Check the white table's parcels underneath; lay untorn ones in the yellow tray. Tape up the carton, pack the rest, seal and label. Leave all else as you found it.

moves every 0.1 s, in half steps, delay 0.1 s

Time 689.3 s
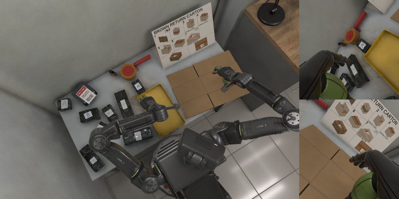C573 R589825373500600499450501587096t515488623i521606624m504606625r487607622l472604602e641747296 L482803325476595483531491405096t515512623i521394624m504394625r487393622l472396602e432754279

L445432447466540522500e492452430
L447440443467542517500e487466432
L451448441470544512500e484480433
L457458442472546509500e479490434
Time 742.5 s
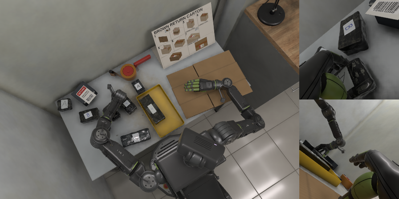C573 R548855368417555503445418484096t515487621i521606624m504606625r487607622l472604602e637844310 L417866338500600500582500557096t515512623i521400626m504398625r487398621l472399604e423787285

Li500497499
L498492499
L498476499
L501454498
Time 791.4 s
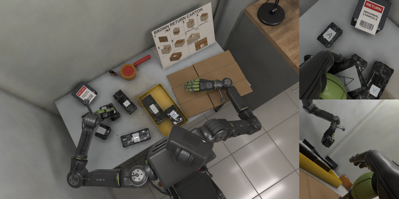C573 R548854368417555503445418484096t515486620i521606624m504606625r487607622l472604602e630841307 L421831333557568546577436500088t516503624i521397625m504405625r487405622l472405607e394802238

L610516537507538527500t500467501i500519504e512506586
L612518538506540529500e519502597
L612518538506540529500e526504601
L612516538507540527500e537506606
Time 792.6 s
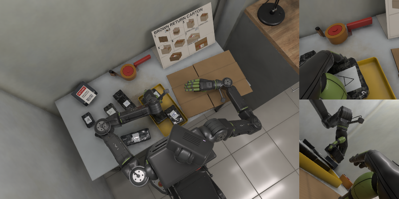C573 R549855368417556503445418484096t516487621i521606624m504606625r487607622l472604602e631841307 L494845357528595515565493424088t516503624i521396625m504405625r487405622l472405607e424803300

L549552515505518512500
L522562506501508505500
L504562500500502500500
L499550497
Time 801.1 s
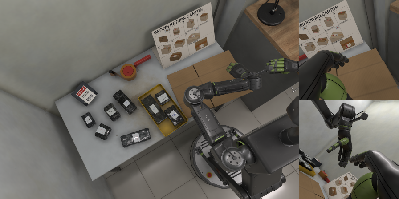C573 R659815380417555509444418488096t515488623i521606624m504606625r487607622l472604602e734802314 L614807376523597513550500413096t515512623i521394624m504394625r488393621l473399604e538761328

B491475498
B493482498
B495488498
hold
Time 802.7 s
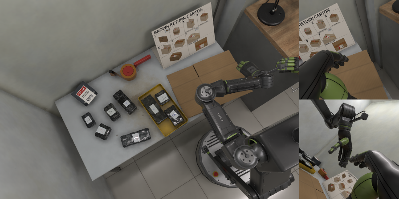C573 R671815381417555509444418488096t515488623i521606624m504606625r487607622l472604602e748802314 L626807377523597512549500413096t532503625i522388622m504390625r488392621l473399604e552761330

Lt525412456i504472477m501463480r496475486l491485489
L499498497t489428458m501477486r496474482l490483484
Lt477459476m500487489
Lt483483491m500494494r499491491
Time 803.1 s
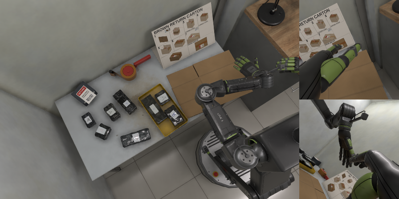C573 R671815381417555509444418488096t515488623i521606624m504606625r487607622l472604602e748802314 L626807378523597513549500413037t568406580i526357598m505352607r483361604l463382592e552761330

Lt492495498r499497496
Rt502501501i500501499
Rt527518503i501506497m500506499r500502499 Lt498499499
Rt554548492i503523488m500519496r499511496l498503498 Lt499499499
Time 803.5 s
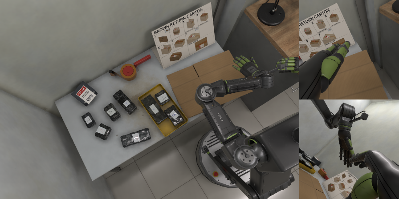C573 R671815381417555509444418488096t517488623i521606624m504606625r487607622l472604602e748802314 L626807378523597512549500413030t556397575i526357597m504347602r482356598l461380589e552761330

Rt556577473i504530481m500534487r497525488l495507495
Rt525589455i504527480m500534484r496528483l491514489
Rt491571459m500526482r497519487l490516486
Rm501512489r498510492l493511489
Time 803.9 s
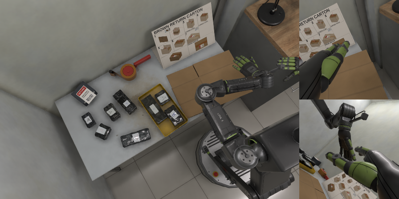C573 R671815381417555509444418488050t579576590i525638604m504644611r484634608l465613596e748802314 L626807378523597512549500413029t555396574i526357597m504347602r482356598l461380589e552761330

Rt484515493m501506493r499508493
Rt490506498i500501499r499507493l499501499
R498498499497500498500l499503497 L495498497501498498500
R495496501488498497500t497502499l499504495e494506510 L482500494500496496500
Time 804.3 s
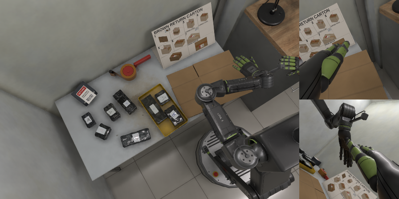C573 R671815381417555509444418489029t558603576i526641600m505653602r483644599l461619590e748802314 L626807378523597513549500413029t555396574i526357597m504347602r482356598l461380589e552761330

R488494505474496494500t501500499i500501499e489512519 L466500491499490490500
R479492511457494491500e490504536 L447502487497484485500
R476492514447492487500t501500500e495492548 L435504485496482479500
R476492516443492487500t499501500i500501499e495488553 L430504484496480479500
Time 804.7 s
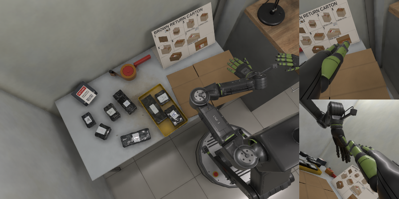C573 R668815383420560491439421507029t557603574i526642599m505653602r482645597l460621588e747803319 L617807376530594514557494418029t555396574i526357597m504347602r482356598l461380589e545763326

R475494515443494487500 L430506484496480479500
R475494515443498483500t500500499 L432506485496480479500
R475494515444500481500t499500500i501500499 L432506485497480477500
R475494515444500481500 L430508484499478478500
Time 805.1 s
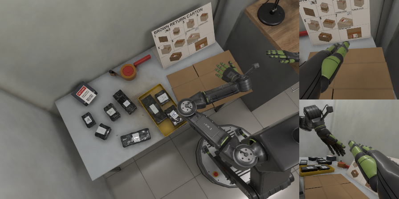C573 R663814386429559461430439536029t556604574i526643598m505653602r482645597l460621588e746798330 L603809373543589517567481428029t555396574i526357597m504347602r482356598l461380589e531768315

R473496514443502478500i500500499 L430512484498480480500e452514437
R473502514444506476500i500499500 L432516485496480479500e458510438
R473506514446510477500i500503496 L433518484496480479500
R474510513447512476500 L433520484496480479500
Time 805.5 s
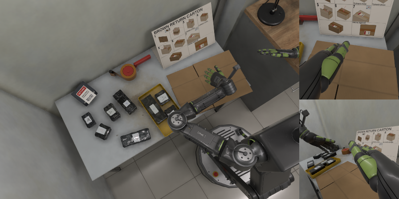C573 R657814389437548439423472558027t555604574i526639603m505653602r482645597l460621588e745792341 L588812371554581523573469439029t555396574i526357597m504347602r482356598l461380589e520772300

R474510513448512474500 L435520485498480480500
R474510513448516474500 L435522485498480480500
R474512513450520475500 L435522485498480480500
R475512511451522473500 L435524485498480480500
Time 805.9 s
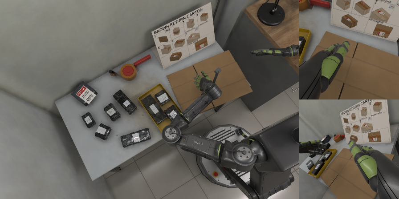C573 R652817392438534429428513569028t555604574i526640601m505653602r482645597l460621588e743789348 L574817368562572530575456451029t555396574i526357597m504347602r482356598l461380589e513776285

R475514511451526473500 L435526485497482482500
R474516508452528474500 L437530484497482482500e487494448
R474520508454530475500 L439532485498480480500e491496453
R476524509457534475500 L441532486498480480500
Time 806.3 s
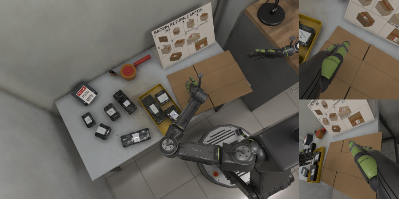C573 R646820394430521432448551569028t555604574i526640601m505653602r482645597l460621588e741787352 L560823365567564538574444463029t555396574i526357597m504347602r482356598l461380589e510776272

R476526509459538476500 L441534486497482482500
R477528507459540478500 L441534486497482482500
R477526507460542481500 L441534486497482482500
R477526507462542482500e495488513 L441534486497482482500
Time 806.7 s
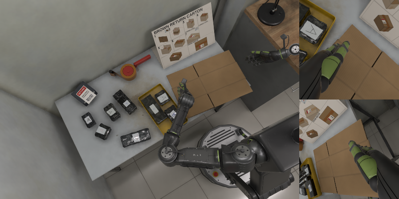C573 R640827397416515448479578558028t555604574i526640601m505653602r482645597l460621588e740785354 L547830363570554546569432475029t555396574i526357597m504347602r482356598l461380589e509777262

R478522506467540485500 L449530488497484485500
R484516504477530488500 L462520489499488490500
R490510501485520491500 L477512491500492493500
R497502498493510496500 L489504496
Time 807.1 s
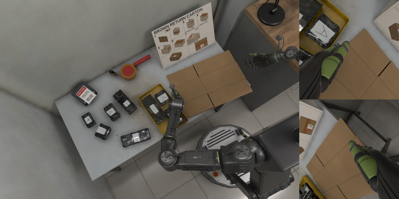C573 R636831399407516468501590543028t555604574i526640601m505653602r482645597l460621588e739783356 L537836361570548553564425483029t555396574i526357597m504347602r482356598l461380589e509777257

hold
Rl500499500
hold
hold
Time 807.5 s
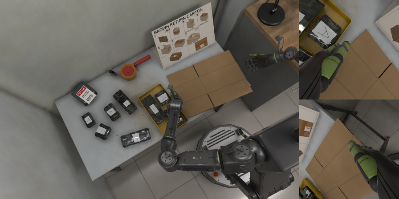C573 R635831399406516470503591541028t555604574i526640601m505653602r482645597l461620589e739783357 L536836361570547553563424483029t555396574i526357597m504347602r482356598l461380589e509777257

Rl499504495
L504498498
hold
hold
hold
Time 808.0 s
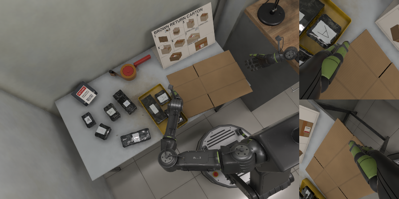C573 R635831399406516470503591541028t555604574i526640601m505653602r482645597l460621588e739783357 L537836361570547553563424483029t555396574i526357597m504347602r482356598l461380589e509777257

R501528503500498500500 L512532495500498500500
R501558510500496500500 L519562495500496500500
R500556507500496500500 L514560496500496500500
R501538503500498500500 L504542498
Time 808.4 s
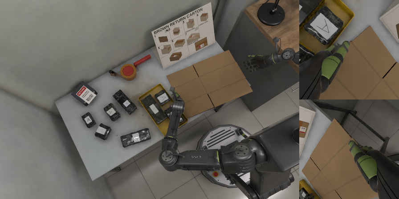C573 R635840401406516468502591541028t555604574i526640601m505653602r482645597l460621588e736787357 L539845361570547554563424484029t555396574i526357597m504347602r483357600l461380589e510780258

R501526498 L499534495
R499520497l500502497 L496526495r498497496
R499512497 L495520492r498496496
hold
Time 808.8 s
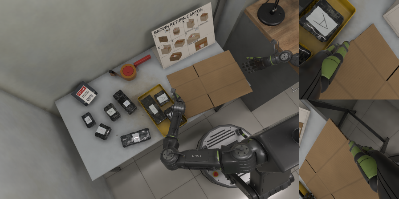C573 R636845401407516468501591541028t555604574i526641601m505653602r482645597l461621588e734791357 L540850361568548555565425484029t555396574i526357597m506348603r485359601l461380589e511783259

L496518495m498498498r496494494
Lm497498497r495494494
Lm497497496r494493492
Ri500499500 Lm496497496r493492491
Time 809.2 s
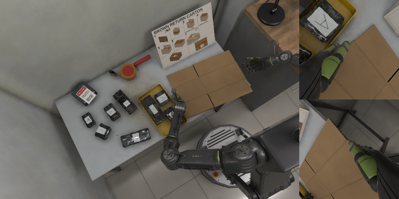C573 R636846401407516468501591541028t555604574i526641601m505653602r482645597l461621588e734791357 L540850361567549555566426485028t555396574i526357597m506349604r486360604l461380589e511784260

Ri500503496 Lr493492490
L497516494r493491488
R495498501 Lr493491488
R494500503 Lm497497497r492492488
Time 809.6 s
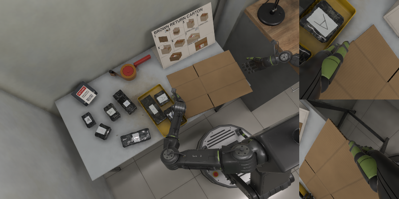C573 R636846401407516468502591541028t555604574i526640601m505653602r482645597l461621588e734791357 L540850361567549555566427485029t555396574i526357597m505348603r485358602l461380589e511784260

R495500501 Lr492491488
Lm497497496r492492487
Ri500499500 Lm497496495r492492487
Ri501503496 Lr491492487
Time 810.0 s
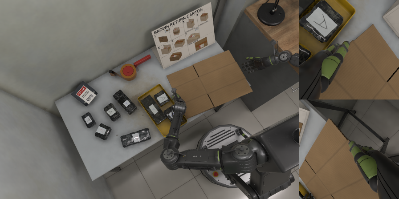C573 R636846401407516468501591541028t555604574i526641601m505653602r482645597l461621588e733791357 L540850362567549555566427485029t555396574i526357597m504347602r484356600l461380589e511784260

R492498498 L500516493r491493487
R482494494499500502500 L509512496m498497496r491493487e500500507
R476490490498498503500 L521510501r491493487
R470488487498498503500 L527504505r491495488
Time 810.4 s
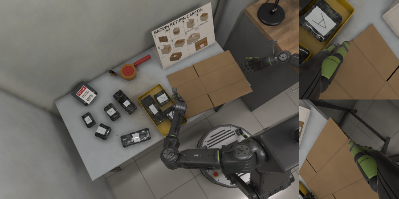C573 R633845400407515468501591540028t555604574i527641600m505653602r482645597l461621588e733792357 L541850362567549555566427485031t555396574i526357597m503344599r483352594l461380589e511784260

R471486485501498503500i500499500 L523500500501504482500m499499500r491496490
R477480484506500501500i500503496m500499501 L507494488507512469500m499502503r491499493e504512481
R481478482507502500500m500498502 L494492483513518459500m500505507r492505504e508522467
R481482484508502498500 L488494481514518457500m500505507e511528474
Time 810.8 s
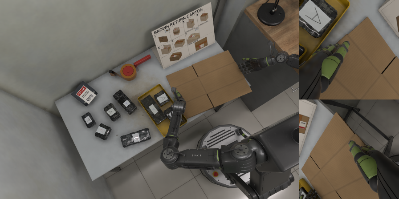C573 R628842398407515468500590543029t555604574i526640602m504657597r482645597l461621588e732792358 L543848362575541552557421479033t555396574i526357597m503340592r481345580l461380588e511784260

R479486488506502497500m500495507 L490498485513516461500m500506509r493506509
R480492491506504494500i500499500m500493510 L501504491511512469500m500507509r493505509
R482496492504504493500i500503496m500491512 L508506495508508475500m500506509r493504507
R482498492504504493500m500490512 L512508495506508478500m501508511r494503505
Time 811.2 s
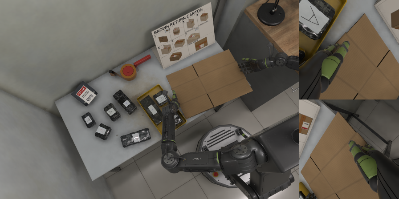C573 R625840396407522472506588548031t555604574i526639602m504660594r482645597l461621588e732790359 L539845359584525548543415469032t555396574i526357597m503341594r481350589l461379588e512787256

R481498493503504495500m500490512 L515508497506508478500m501508510r494503505
R479498492503504495500m500490513e488500509 L515508497506508478500m501510512r494503504l499498497
R478500490503504495500i500499500m501490512 L517508499506510478500m501510512r494503504
R477500491503504495500m501487515 L517508499506510478500m501510512r494503503
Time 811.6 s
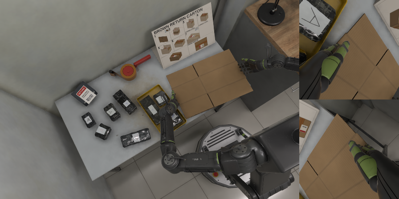C573 R623841395408530477515585551032t555604574i526641600m504660594r482645597l461621588e731789360 L537844358586520547538414466032t555396574i526357597m504343597r482353593l460379588e513788255

R477500488503504495500i501503496m501486516 L517508499506508478500m501511512r494503503
R475498487502502497500m501486515 L519508500505510475500r494503503
R473496486501502498500m501485515l500499500 L519508500505510475500m501511512r494503504
R471498485503502499500m501485515 L519508500507510476500m501513514
